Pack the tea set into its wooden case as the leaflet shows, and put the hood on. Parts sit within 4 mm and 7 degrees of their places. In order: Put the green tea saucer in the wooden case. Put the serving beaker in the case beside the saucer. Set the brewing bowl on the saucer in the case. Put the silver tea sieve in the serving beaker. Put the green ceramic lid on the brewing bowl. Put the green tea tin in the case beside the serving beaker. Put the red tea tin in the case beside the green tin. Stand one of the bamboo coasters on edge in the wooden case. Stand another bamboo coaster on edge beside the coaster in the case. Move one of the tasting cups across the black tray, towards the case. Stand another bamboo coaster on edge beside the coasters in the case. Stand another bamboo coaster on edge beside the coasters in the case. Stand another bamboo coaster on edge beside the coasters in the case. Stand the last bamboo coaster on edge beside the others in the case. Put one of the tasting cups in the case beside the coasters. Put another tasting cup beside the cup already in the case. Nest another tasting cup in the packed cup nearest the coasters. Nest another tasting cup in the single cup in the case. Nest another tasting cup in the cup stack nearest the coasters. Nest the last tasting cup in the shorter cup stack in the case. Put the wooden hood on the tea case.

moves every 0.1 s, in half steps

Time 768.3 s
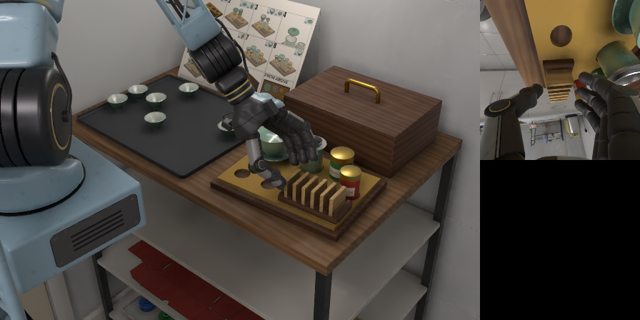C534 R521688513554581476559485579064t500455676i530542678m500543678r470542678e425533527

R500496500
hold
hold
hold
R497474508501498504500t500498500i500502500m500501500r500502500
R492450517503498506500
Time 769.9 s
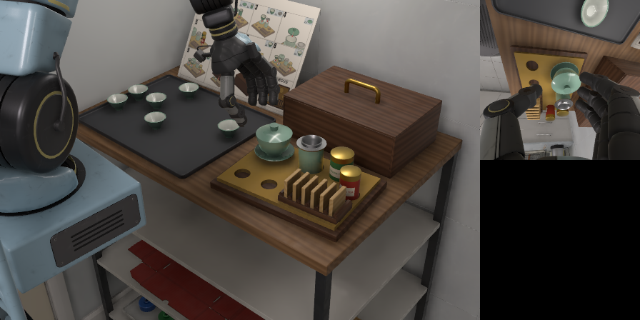C534 R500674557528596492553491585067t500454676i530544678m500544678r470544678e448513504

R457510597509492523500
R459520597509492521500
R460538592509492521500
R463554582510494519500
R476570561508494517500
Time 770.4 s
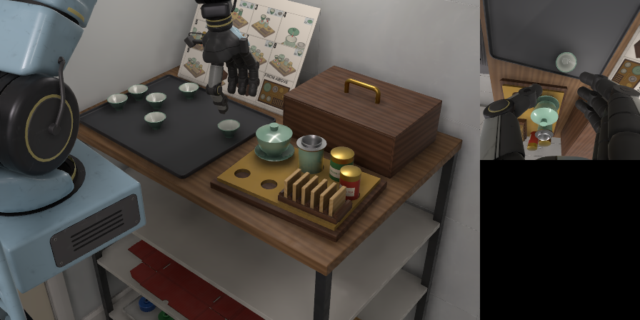C534 R489681581510599500548495587067t500454676i530544678m500544678r470544678e461523510

R484576542508494515500
R491568521507496511500
R497550508505498507500
R498528500
R500512498502500502500
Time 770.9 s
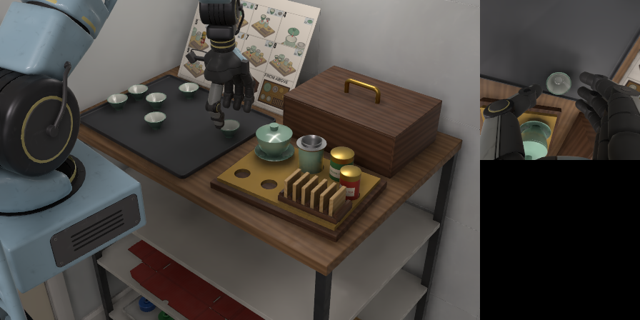C534 R486696587502600503546496589067t500454676i530544678m500544678r470544678e469534516

hold
hold
R500516500
R500532500
R500538500
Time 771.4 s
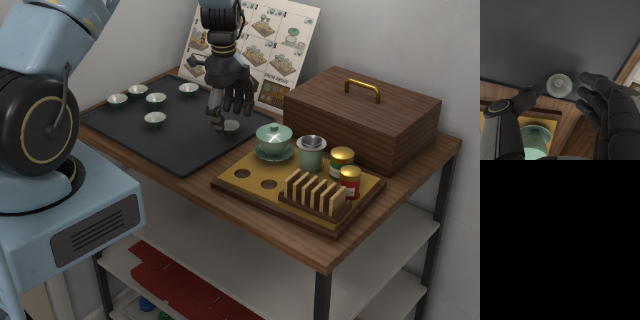C534 R486699586501600504546496589067t500454676i530544678m500544678r470544678e470536517

R500532500500502500500
R498518500
R500506500500500500500
hold
hold
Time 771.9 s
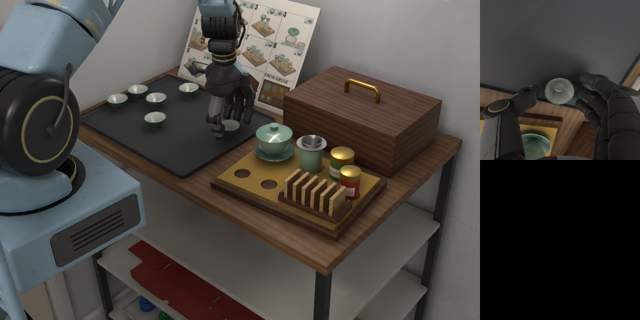C534 R486704586501600503546496589067t500454676i530544678m500544678r470544678e471539519

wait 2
Rt500504500i500497500m500496500r500496500
Rt500507500i500493500m500493500r500493500
Rt500506500i500490500m500490500r500495500
Rt500505500i500495500m500495500r500495500
Rt500505500i500495500m500495500r500495500
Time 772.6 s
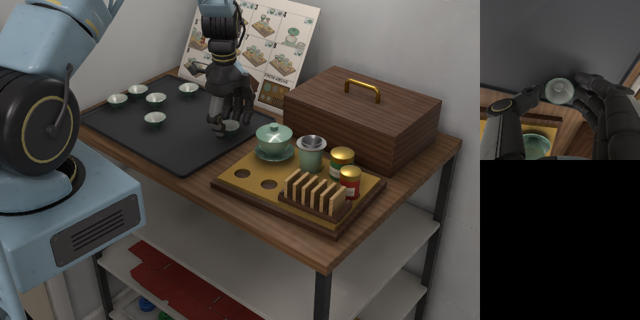C534 R486704587501600503546496589055t500459676i530536678m500537679r470538678e471539519

Rt500502500i500500499m500499500r500499500
Rt500505499i500499499m500497499r500499499
Rt500504499
R500488500t500506499i500498500m500495499r500498499
R500466498t500505499m500494499r500498500
R503438492500498500500
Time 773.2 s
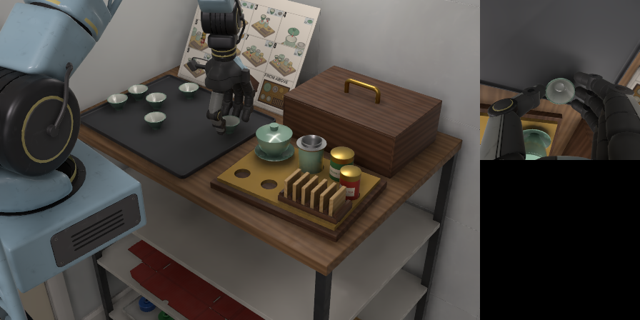C534 R486699586501600504546496589053t500462676i530534677m500538678r470535677e470537518

R506416483500494500500i500499500
R513410465500492500500i500499500m500493499
R519418444500492500500e511434429
R528434427498492500500
R534452414498490502500
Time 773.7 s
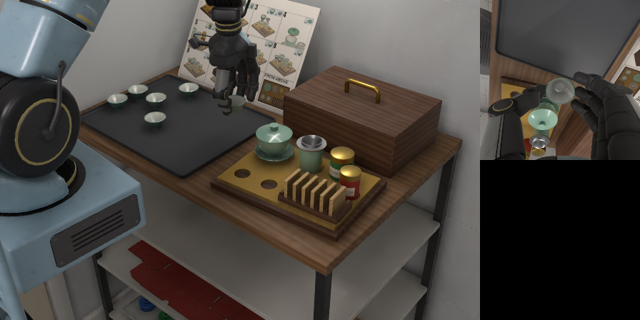C534 R491679574502600504540495592053t500462676i530533677m500538678r470534678e471521502

R534468408500490502500
R535480402500490502500
R537490400498492500500
R537498400498492500500
R535506402498490502500
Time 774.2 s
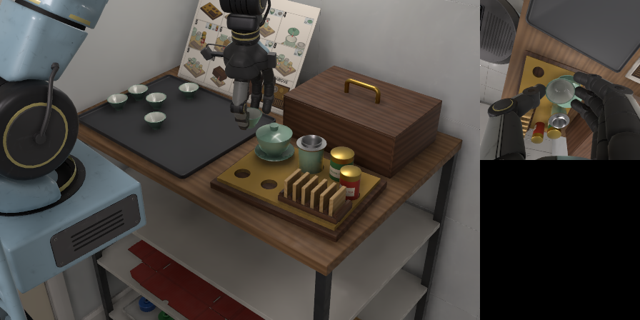C534 R501675548501600504532495595053t500462676i530533677m500538678r470534678e476511485

R537512402500490502500
R535528406500492500500
R532544411498492500500
R526558429498492500500
R519568450498492500500
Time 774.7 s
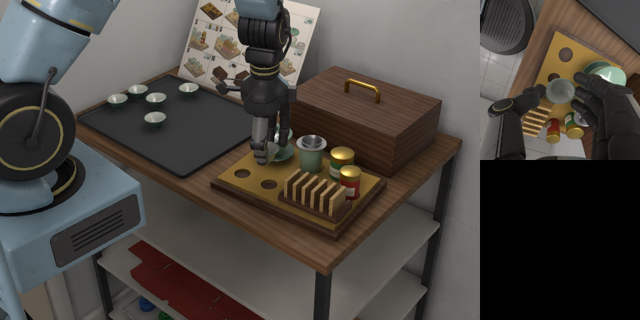C534 R510686526500600504524496597053t500462676i530533677m500538678r470534678e486512476

R512566473
R503554490500498500500
R500534498
R500514498
hold
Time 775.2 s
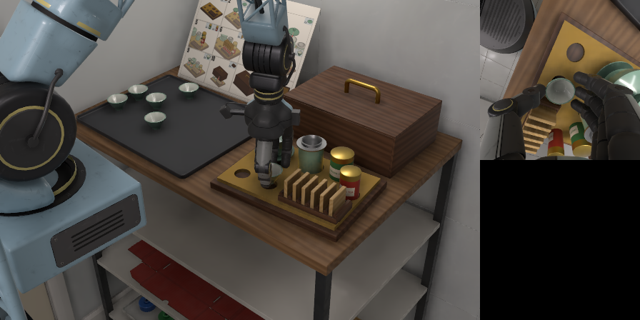C534 R511696524500600504522496597053t500462676i530533677m500538678r470534678e492519482

hold
hold
hold
R498508498
R498516498
R498520498
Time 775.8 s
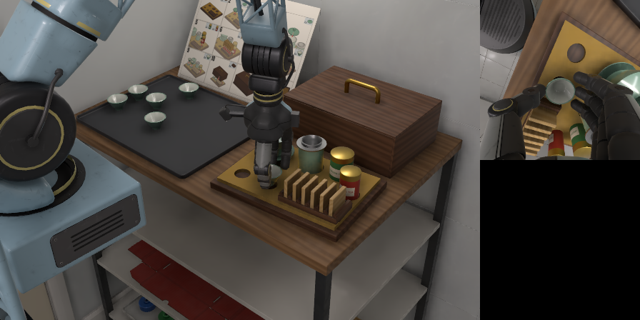C534 R510698524500600504522496597053t500462676i530533677m500538678r470534678e492520483

R500516500
R500510500
R500504500
hold
hold
Rt500502500m500497500
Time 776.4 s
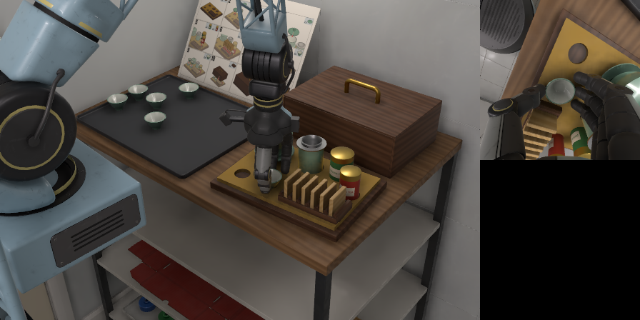C534 R510700524500600504522496597053t500462676i530533677m500538678r470534678e493522484

Rt500501500m500499500
Rt500499500i500501500m500501500r500501500
Rt500499500
Rt500498500i500502500m500501500r500502500
Ri500502500m500501500r500502500
Rt500495500i500506500m500505500r500506500
Rt500495500i500508500r500507500
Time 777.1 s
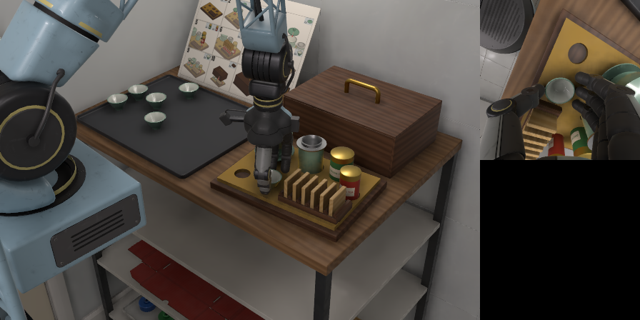C534 R510700524500600504522496597060t500458676i530537677m500542679r470538678e493522484

Rm500502499
Rt500498500i500504501
hold
R500498500
R500492502
R500482502
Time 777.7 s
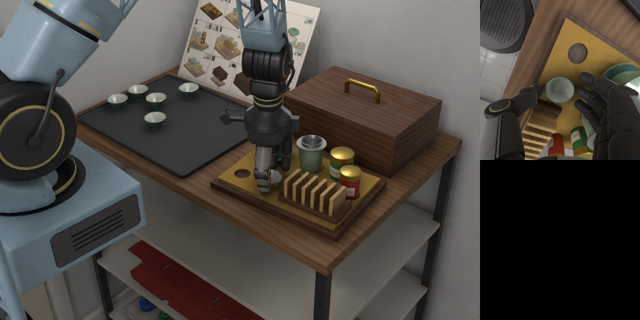C534 R510699524500600504522496597064t500456676i530542678m500543678r470542678e492521484

R500476500
R500476498
R500484498
hold
R500500500
